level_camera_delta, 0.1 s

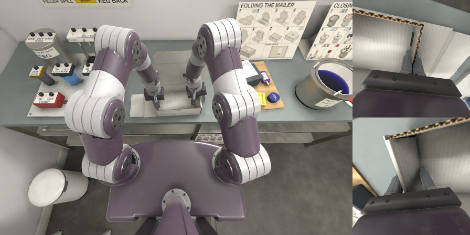R 128 721 430, 28 96 1, -96 27 -6, 44. L -108 728 410, 0 100 1, -100 0 -6, 6. Base. Head 0 66. Camera 745, 0 91 40, 100 0 0

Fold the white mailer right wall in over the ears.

R497495499499500507489 L500501500500500500494 B500500500
